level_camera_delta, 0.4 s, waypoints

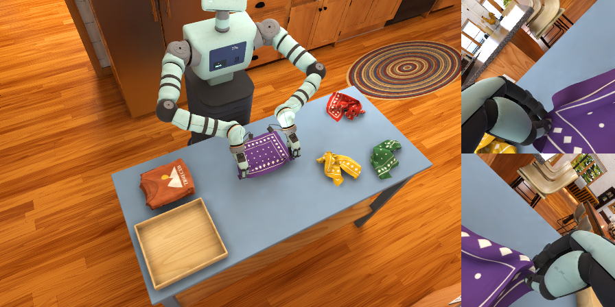R 90 1175 700, 3 99 -9, 28 -10 -95, 0, tips 14 36 102, 18 48 104, 3 48 104. L 319 1175 806, 6 100 -8, -54 10 84, 0, tips 14 -36 103, 17 -49 104, 4 -48 104. Base. Camera 2098, 2 82 57, 100 -3 0

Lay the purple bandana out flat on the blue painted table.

R514520470497500499500t501509496i500492497m500497499 L514521470497500498500t501490496i500508497m500503499 B500500500
